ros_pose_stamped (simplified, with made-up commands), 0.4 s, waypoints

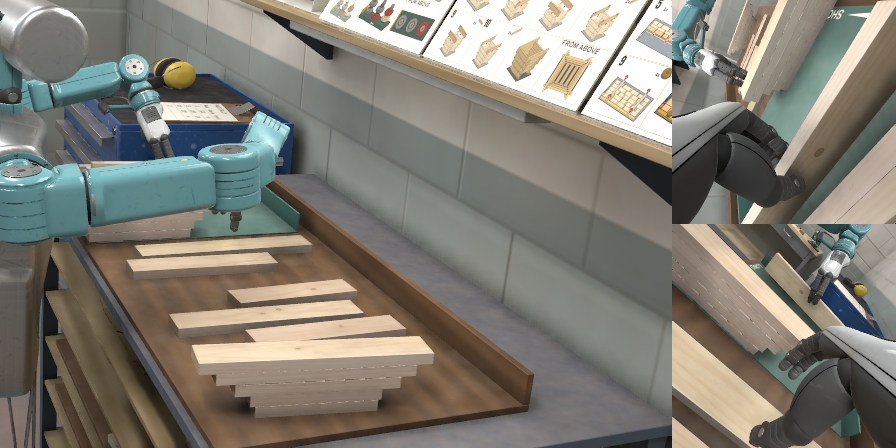R 530 121 87, -1 7 -100, -4 100 7, 69, tips 15 5 124, 22 89 126, 4 88 126. L 509 468 84, 34 -1 -94, 0 100 -2, 12, tips 15 -31 124, 21 -58 125, 5 -58 125. Base. Camera -123 -1660 696, 43 85 -31, 90 -42 10
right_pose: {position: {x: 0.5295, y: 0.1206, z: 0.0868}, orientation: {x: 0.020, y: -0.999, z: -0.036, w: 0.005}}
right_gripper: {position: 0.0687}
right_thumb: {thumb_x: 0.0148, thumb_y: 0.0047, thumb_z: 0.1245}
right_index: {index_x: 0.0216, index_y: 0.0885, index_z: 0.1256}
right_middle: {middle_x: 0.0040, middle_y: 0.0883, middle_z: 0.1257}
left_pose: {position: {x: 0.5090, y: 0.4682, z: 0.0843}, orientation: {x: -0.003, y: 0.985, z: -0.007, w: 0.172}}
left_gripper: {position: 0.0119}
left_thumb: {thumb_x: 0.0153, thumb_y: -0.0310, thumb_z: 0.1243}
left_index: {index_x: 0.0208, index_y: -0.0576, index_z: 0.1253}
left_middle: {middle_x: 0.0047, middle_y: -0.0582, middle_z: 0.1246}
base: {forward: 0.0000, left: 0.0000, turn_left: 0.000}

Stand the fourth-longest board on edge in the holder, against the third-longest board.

right_pose: {position: {x: 0.5298, y: 0.1146, z: 0.0740}, orientation: {x: 0.012, y: -1.000, z: 0.001, w: 0.000}}
right_gripper: {position: 0.0686}
right_thumb: {thumb_x: 0.0149, thumb_y: 0.0043, thumb_z: 0.1245}
right_index: {index_x: 0.0215, index_y: 0.0884, index_z: 0.1256}
right_middle: {middle_x: 0.0040, middle_y: 0.0881, middle_z: 0.1256}
left_pose: {position: {x: 0.5096, y: 0.4712, z: 0.0830}, orientation: {x: -0.002, y: 0.985, z: 0.000, w: 0.172}}
left_gripper: {position: 0.0002}
left_thumb: {thumb_x: 0.0165, thumb_y: -0.0477, thumb_z: 0.1186}
left_index: {index_x: 0.0201, index_y: -0.0457, index_z: 0.1207}
left_middle: {middle_x: 0.0048, middle_y: -0.0531, middle_z: 0.1223}
base: {forward: 0.0001, left: 0.0000, turn_left: 0.000}
